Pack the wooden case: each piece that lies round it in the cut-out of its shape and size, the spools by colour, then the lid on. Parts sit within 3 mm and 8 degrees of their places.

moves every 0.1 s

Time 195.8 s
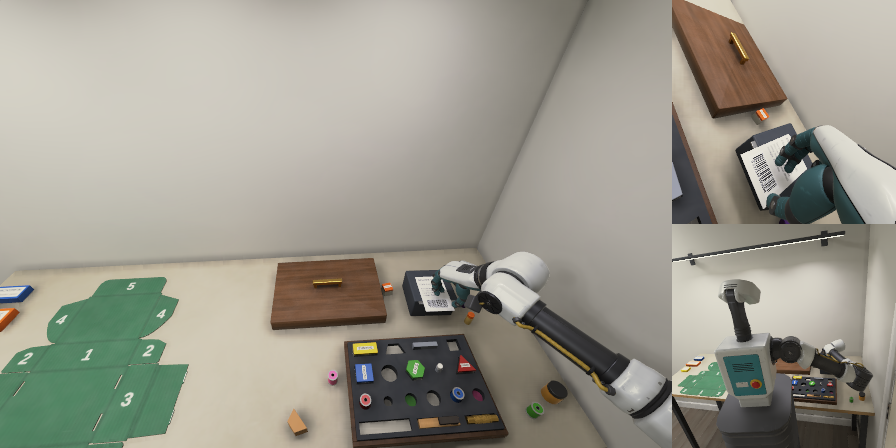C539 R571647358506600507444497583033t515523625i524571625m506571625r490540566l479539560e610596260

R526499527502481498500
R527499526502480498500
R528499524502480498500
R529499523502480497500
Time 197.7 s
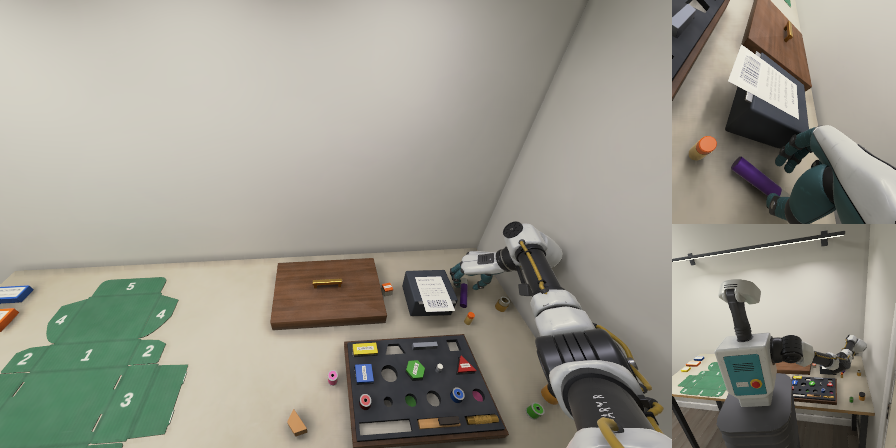C539 R597663380507598516407501537033t515523625i524571625m506571625r490540566l479539560e588601293

R500497497
hold
hold
hold
R498506498
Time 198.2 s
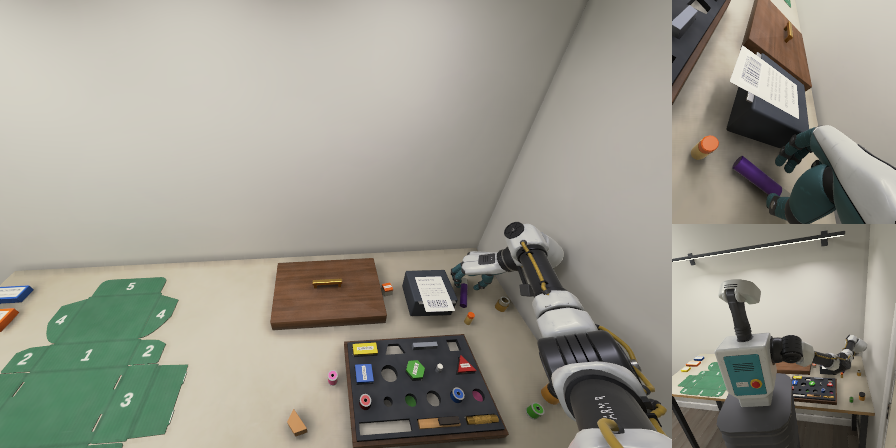C539 R598662379507599516407501537033t515523625i524571625m506571625r490540566l479539560e588601293

R497514498501500501500
R497519498
R498516499
R498510498
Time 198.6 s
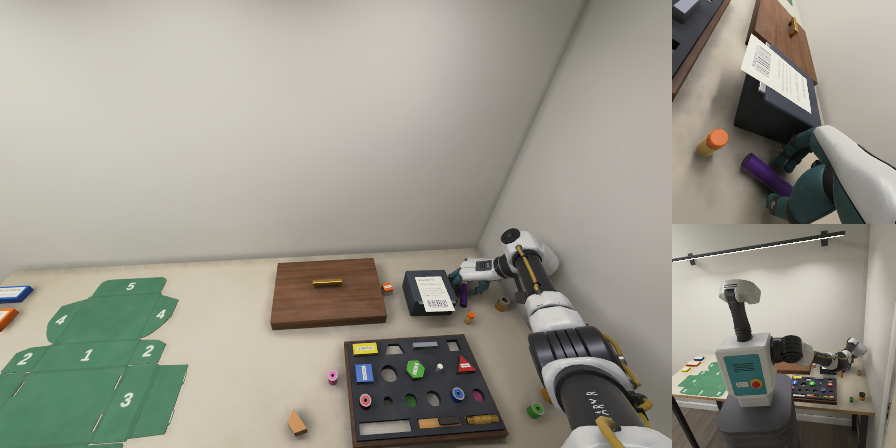C539 R597670379506598516407499537033t515523625i524571625m506571625r490540566l479539560e585601296

hold
hold
Rt500507500i500495500m500495500
hold
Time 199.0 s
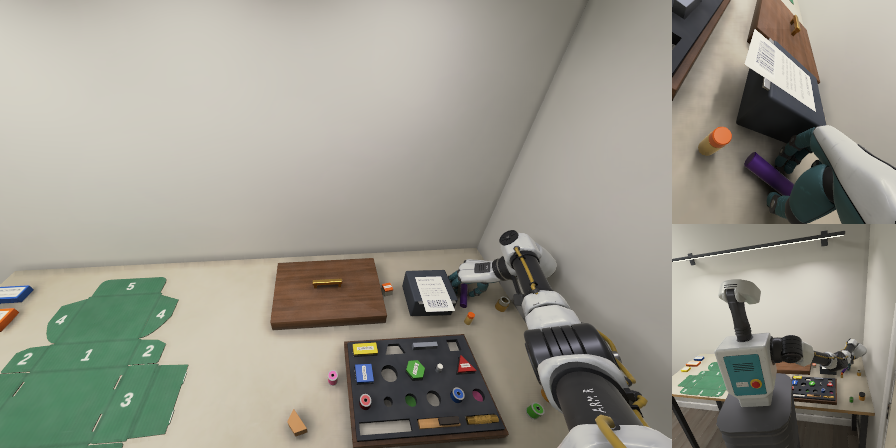C539 R597671379506598517407499537031t515524625i524570625m506569625r490540566l479539560e584601296

Rt500507500i500495500m500495500
Rt500505500i500495500m500495500
Rt500506500i500495500m500495500
Rt500506500i500495500m500495500
